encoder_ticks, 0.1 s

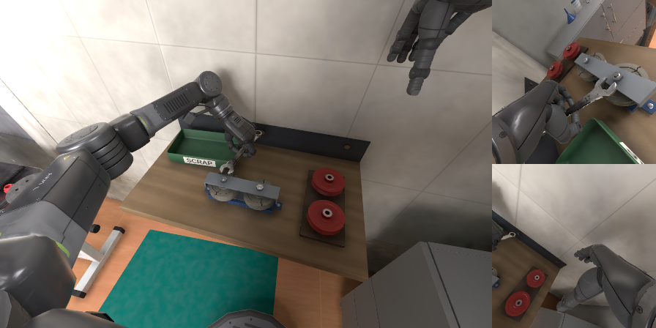R joints 116 36 -74 99 -99 101 -120, 473 -160 1264, 0 0 -100, 100 0 0, 96, tips 15 -12 123, 21 106 124, 4 106 125, -13 107 122, -28 104 102. L joints 74 30 -70 59 111 -85 -83, 540 135 943, 2 -5 -100, 30 95 -4, 5, tips 18 -32 106, 18 -60 108, 7 -45 63, -10 -43 56, -22 -42 51. Torso joints 321. Base. Head 14 46. Camera 82 -2 1414, 66 18 -73, 24 -97 -2
3366,2463,1209,3175,921,3193,681,96,15,-12,123,21,106,124,4,106,125,-13,107,122,-28,104,102,2895,2392,1256,2719,3313,1086,1098,5,18,-32,106,18,-60,108,7,-45,63,-10,-43,56,-22,-42,51,321,0,0,2048,2207,2571

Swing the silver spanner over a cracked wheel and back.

3366,2463,1209,3176,921,3193,681,96,15,-12,123,21,106,124,4,106,125,-13,107,122,-28,104,102,2888,2402,1262,2738,3312,1094,1085,0,17,-36,103,19,-54,105,7,-45,63,-10,-43,56,-21,-41,51,321,0,0,2048,2207,2570
